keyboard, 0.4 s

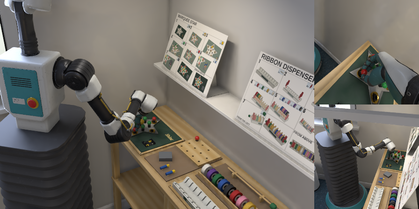R -106 1111 1703, 0 100 0, -67 0 74, 13, tips 15 31 124, 24 59 125, 6 59 125, -10 43 56, -22 42 51. Base. Camera 1160, 1 49 87, 100 -1 0

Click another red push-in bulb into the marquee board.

> r1 s1 z19 thumb 0 -17 2 index 1 14 1 middle 0 14 2 ring 0 -3 3 little 0 0 1
